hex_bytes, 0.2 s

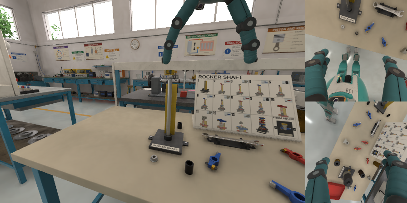R 550 -144 109, -21 95 23, -22 -28 94, 126, tips 0 -75 146, 12 74 147, -12 74 147. L 99 -28 225, 0 100 0, 100 0 -9, 126, tips 0 75 145, 12 -74 147, -12 -74 147. Base. Head 5 15. Camera 283, 0 26 97, 100 0 0

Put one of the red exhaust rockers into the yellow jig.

66681A97480188BB93000800800800800800800800800800800800800800800800000800800800800800800800800800800800800800800
